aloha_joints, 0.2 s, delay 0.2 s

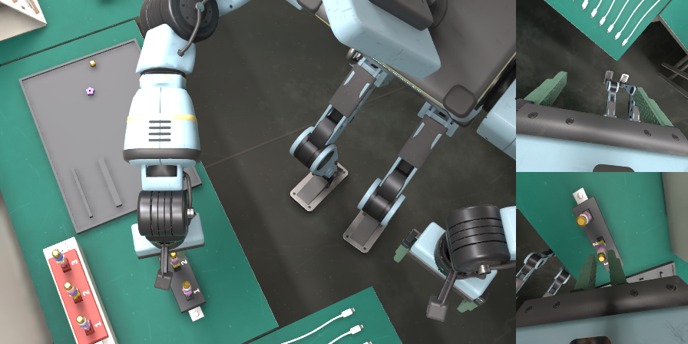R joints 143 6 -129 62 -52 72 169, 630 -87 902, 0 0 -100, 79 -61 0, 20. L joints 7 133 40 114 128 -81 45, 426 284 1056, 0 0 -100, 0 -100 0, 110. Torso joints 351. Base. Camera 833 216 2099, -32 -22 -92, -64 76 4
[0.118, 2.313, 0.697, 1.998, 2.235, -1.422, 0.787, 1.00, 2.488, 0.113, -2.244, 1.077, -0.916, 1.255, 2.950, 0.18, 0.351, 0.000, 0.000, 0.000]

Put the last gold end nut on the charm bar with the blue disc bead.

[0.118, 2.314, 0.698, 1.998, 2.235, -1.421, 0.788, 1.00, 2.573, 0.278, -2.224, 1.286, -0.974, 1.254, 2.737, 0.18, 0.351, 0.000, 0.000, 0.000]
